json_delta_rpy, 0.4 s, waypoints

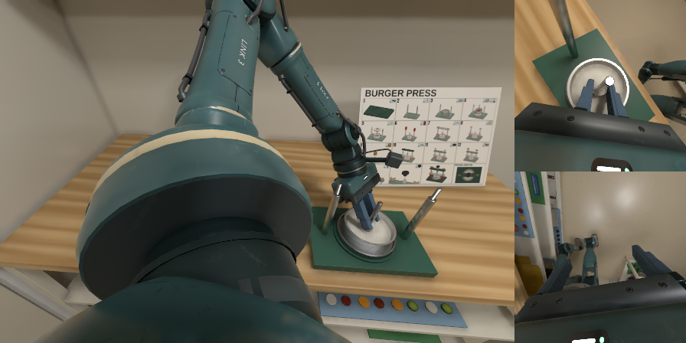R 307 -281 263, 0 0 -100, 0 -100 0, 110. L 398 304 78, 24 -55 -80, -92 -40 0, 23. Base. Head 72 39. Camera 55 82 482, 23 74 -64, 95 -30 0

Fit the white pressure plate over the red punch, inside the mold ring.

{"right": {"position": {"x": -0.1, "y": -0.2, "z": 0.3}}, "left": {"position": {"x": -0.4, "y": 0.1, "z": -1.6}, "grip": 0.00}}
